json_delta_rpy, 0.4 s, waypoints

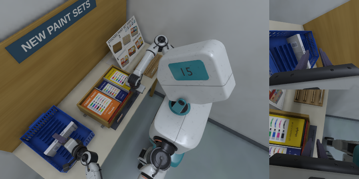R 355 -156 89, 0 -29 -96, -100 1 0, 22. L 559 394 192, 92 3 -39, 39 -16 90, 45. Base. Camera 136 373 1057, 21 -47 -85, -87 -49 5

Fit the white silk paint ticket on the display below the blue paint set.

{"right": {"position": {"x": -3.1, "y": -145.5, "z": 1.0}, "rotation": {"roll": -2.3, "pitch": -0.1, "yaw": -0.5}}, "left": {"position": {"x": -0.1, "y": 0.1, "z": -0.2}, "rotation": {"roll": 0.0, "pitch": 0.0, "yaw": 0.1}}, "base": {"forward": -0.1, "left": 0.0, "turn_left": 0.0}}
